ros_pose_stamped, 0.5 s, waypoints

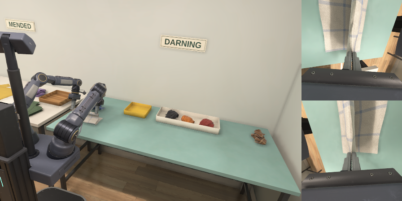R 545 -109 84, -37 0 -93, 93 0 -37, 2. L 550 129 85, -37 -1 -93, -93 0 37, 2. Base. Camera -740 -907 861, 89 23 -40, 28 -96 8
right_pose: {position: {x: 0.5453, y: -0.1089, z: 0.0840}, orientation: {x: -0.694, y: -0.695, z: 0.131, w: 0.132}}
right_gripper: {position: 0.0021}
left_pose: {position: {x: 0.5496, y: 0.1288, z: 0.0845}, orientation: {x: 0.696, y: -0.693, z: -0.131, w: 0.134}}
left_gripper: {position: 0.0019}
base: {forward: 0.0000, left: 0.0000, turn_left: 0.000}

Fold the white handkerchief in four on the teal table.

right_pose: {position: {x: 0.5704, y: -0.1103, z: 0.0505}, orientation: {x: -0.687, y: -0.691, z: 0.159, w: 0.160}}
right_gripper: {position: 0.0039}
left_pose: {position: {x: 0.5751, y: 0.1274, z: 0.0510}, orientation: {x: 0.691, y: -0.687, z: -0.158, w: 0.160}}
left_gripper: {position: 0.0033}
